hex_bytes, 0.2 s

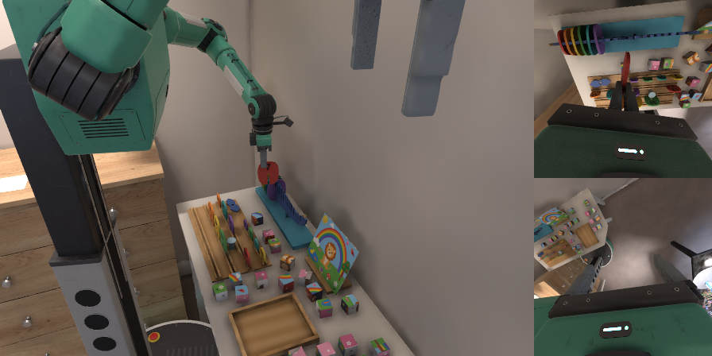R 96 89 309, 0 100 0, 11 0 -99, 110. L -23 644 1168, 0 100 0, 10 0 -100, 5. Base. Camera 889, -1 52 86, 100 2 0

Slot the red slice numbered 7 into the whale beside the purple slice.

80080080080080080000091E6A181B80880E67AFFF800800800
